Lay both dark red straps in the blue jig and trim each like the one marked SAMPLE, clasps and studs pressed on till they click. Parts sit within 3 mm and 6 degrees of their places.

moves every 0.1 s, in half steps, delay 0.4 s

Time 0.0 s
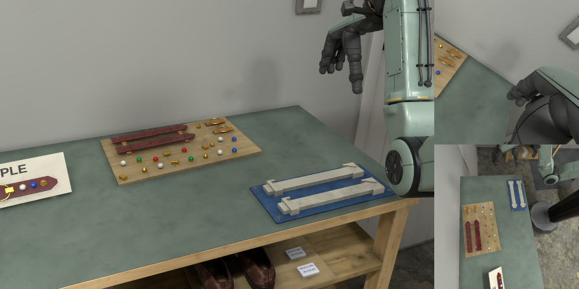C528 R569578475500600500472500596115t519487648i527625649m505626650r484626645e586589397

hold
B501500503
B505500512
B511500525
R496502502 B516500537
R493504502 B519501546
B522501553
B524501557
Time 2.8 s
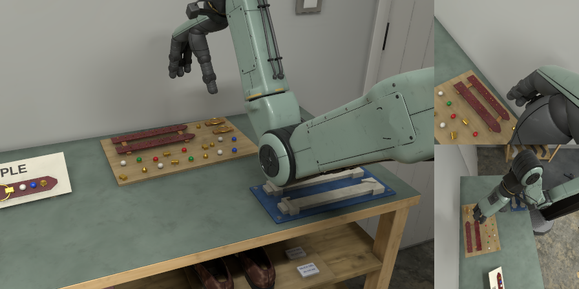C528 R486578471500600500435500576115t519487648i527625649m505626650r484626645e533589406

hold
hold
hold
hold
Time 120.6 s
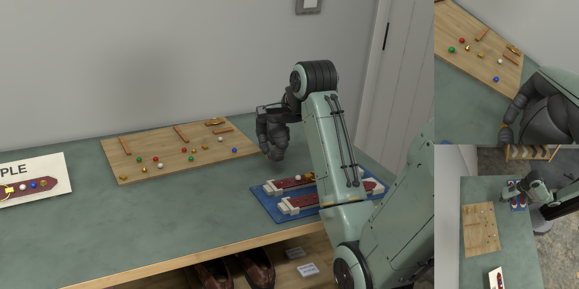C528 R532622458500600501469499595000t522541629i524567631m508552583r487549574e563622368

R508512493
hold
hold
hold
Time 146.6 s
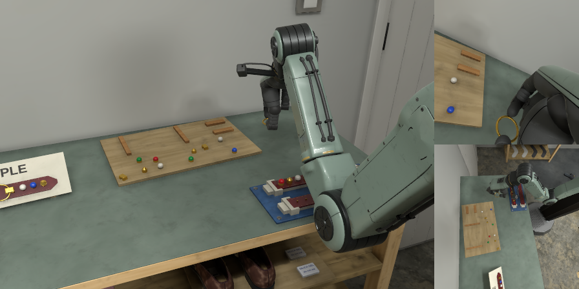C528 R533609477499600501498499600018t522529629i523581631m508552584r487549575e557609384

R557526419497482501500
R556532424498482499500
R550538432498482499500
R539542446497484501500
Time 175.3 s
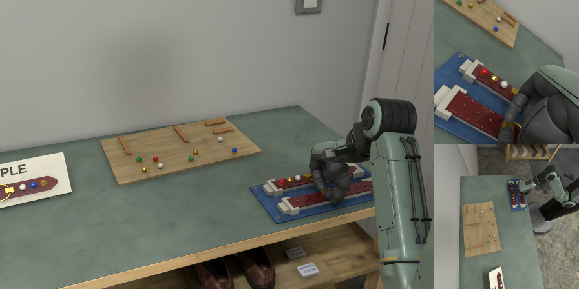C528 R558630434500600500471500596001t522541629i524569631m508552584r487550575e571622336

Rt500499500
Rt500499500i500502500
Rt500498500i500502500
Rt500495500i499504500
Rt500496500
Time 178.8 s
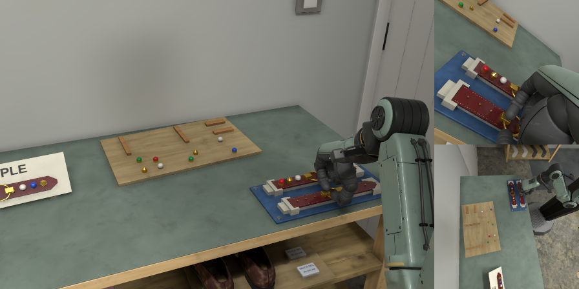C528 R560627430500600500471500596007t522538629i523576633m508552589r487549580e571622333

R493494505
R480484516500498500500
R464480528
R445482540500498500500
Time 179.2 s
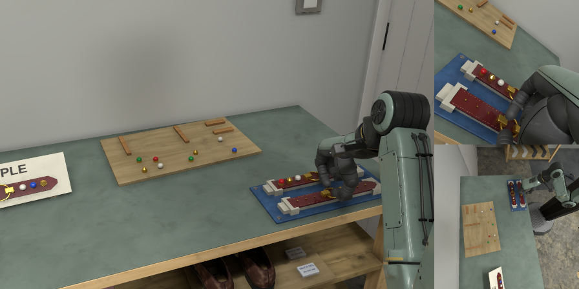C528 R560625430500600500471500596007t522537629i524575631m508552589r487549580e571622335

R432486552500498500500
R422490557500496500500
R416494561
R415496562501498503500
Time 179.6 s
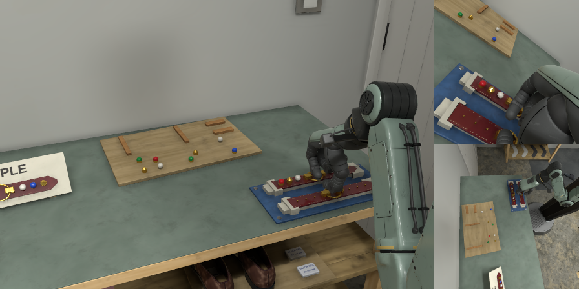C528 R555622434500600500471500596007t522537629i524575631m508552589r487548580e571621341

R414496564501498503500
R416500565502496501500
R417502563
R417504563
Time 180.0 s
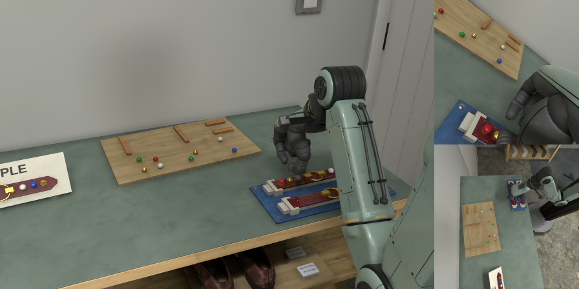C528 R537620447501600499468501595007t522537629i524575631m508552589r487549580e567620356

R417508563503498502500
R418512562503496502500
R425514557
R436516549501498503500
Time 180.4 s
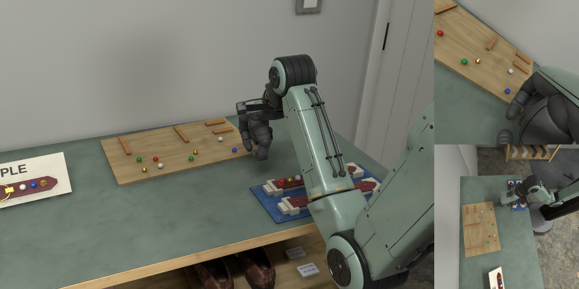C528 R521620459501600499467501594007t522537629i524575631m508552589r487549580e559615370

R452520537
R469524526503498502500
R485520515
hold
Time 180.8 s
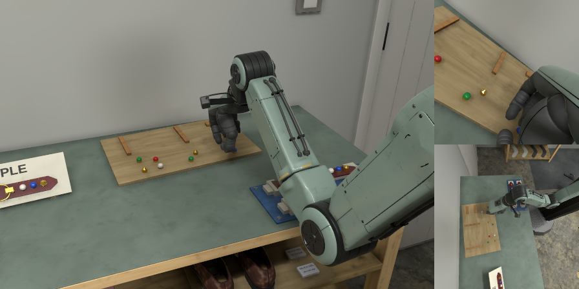C528 R501623474501600499465501594007t522537629i524575631m508552589r487549580e549609380

hold
hold
hold
R485498510
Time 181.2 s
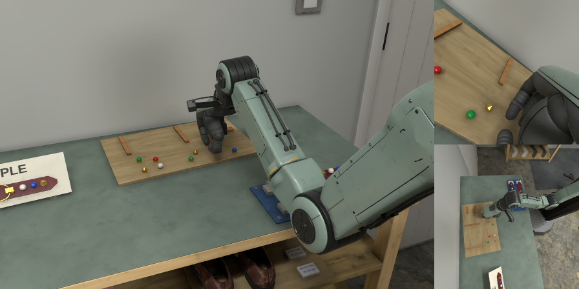C528 R494627479500600500464501593007t522537629i524575631m508552589r487549580e546606384

R469494522
R466498524
R473506519
R487504511
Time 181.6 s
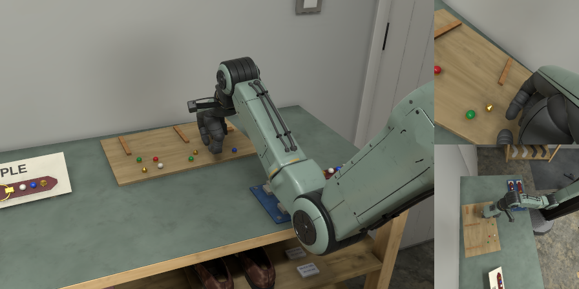C528 R494627479500600500464500593007t522537629i524575631m508552589r487549580e546607384

hold
hold
hold
R491508495
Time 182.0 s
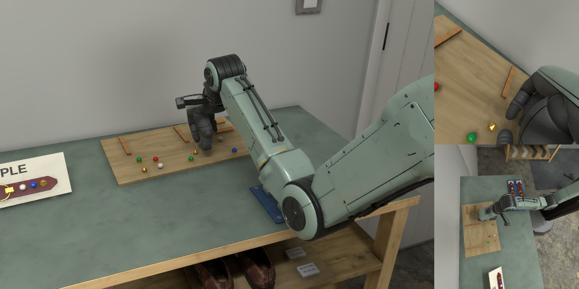C528 R488627484500600500464500593007t522537629i524575631m508552589r487549580e542603388

R485516494
R487520495
R495518497
R498516499
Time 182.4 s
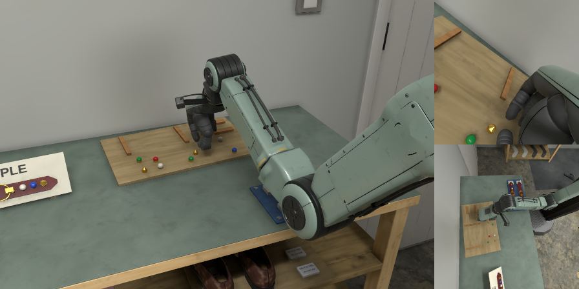C528 R488627484500600500464500593007t522537629i524575631m508552589r487549580e542603388

R500514500
hold
hold
Rt500501500i500498500
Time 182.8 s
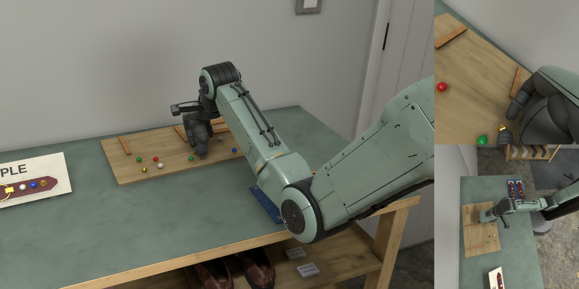C528 R485631483500600500464500593007t522537629i524575631m508552589r487549580e542603387

Rt500504500i501495500
hold
Rt500504500i501495500
Ri500495500
Rt500502500i500495500
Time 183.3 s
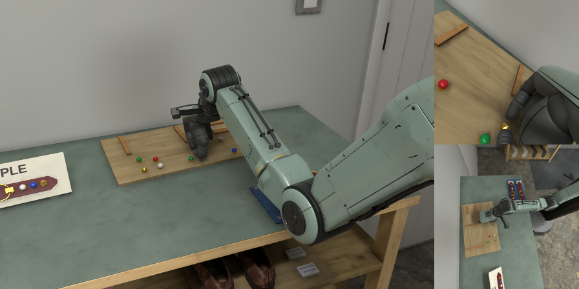C528 R485633483500600500464500593007t522537629i524575631m508552589r487549580e542604386

Rt500499500i500498500
Rt500501499i500499499m500500499r500500499
Rm500500497r500500497
R500498500t500503499i500498499m500500496r500500496
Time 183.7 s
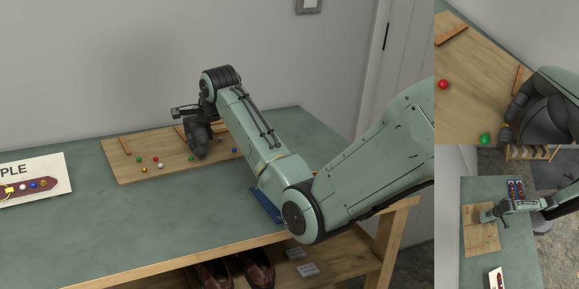C528 R485633483500600500464500593000t522542629i525569631m508552589r487549580e542604386

R500496500m500500496
Rm500500497r500501497
Rm500500498
hold
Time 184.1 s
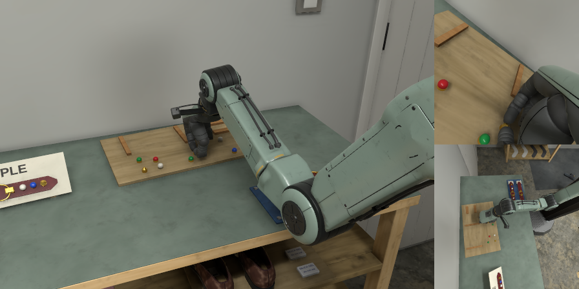C528 R485633483500600500464500593000t522541629i524568631m508552588r487549579e542604386

hold
R503486499
R509472496
R529468489
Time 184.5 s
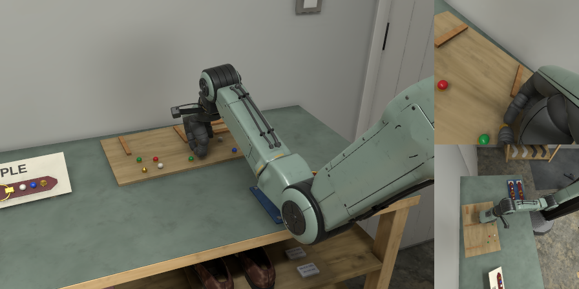C528 R485632483500600500464500593000t522542629i524568631m508552584r487549574e542604386

R550472480
R568476472
R584480469
R591486464
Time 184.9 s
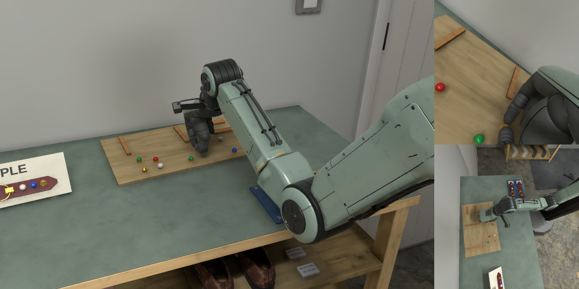C528 R487628482500600501464499593000t522542629i524568631m508552584r487550574e542604387

R594490463
R594492463
R597494462
R597496462
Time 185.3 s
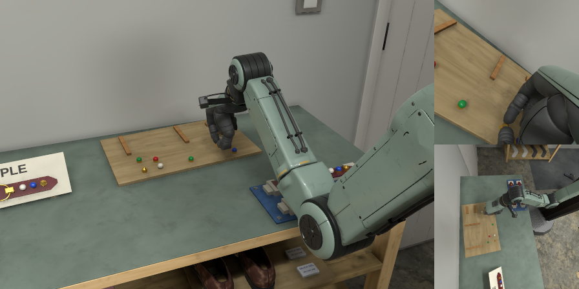C528 R500624477499600501464499593000t522542629i524568631m508552584r487550574e549608382

R597498462
R597498462497502498500
R596500464
R596502464
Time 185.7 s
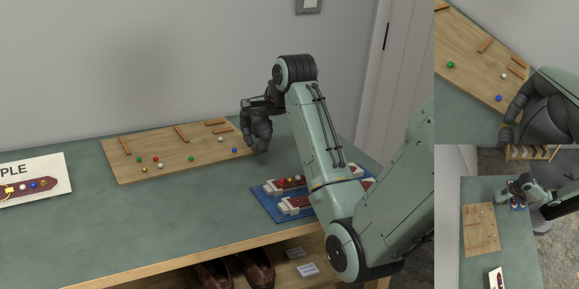C528 R524621468499600501464499593000t522542629i524568631m508552584r487550574e559613375

R597502462
R597504462
R597506462
R591508464
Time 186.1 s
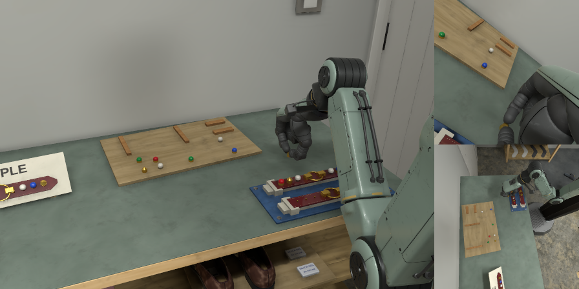C528 R545621460500600500464499593000t522542629i524568631m508552584r487550574e567617367

R587510468
R576514471
R561512477
R544514483
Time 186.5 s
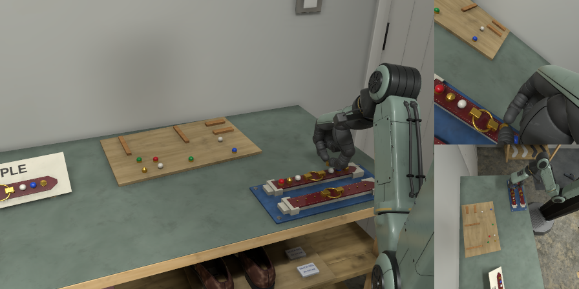C528 R566622451500600500464499593000t522542629i524568631m508552584r487550574e573619359

R526516490500502500500
R512510495
R504504497499500497500
hold
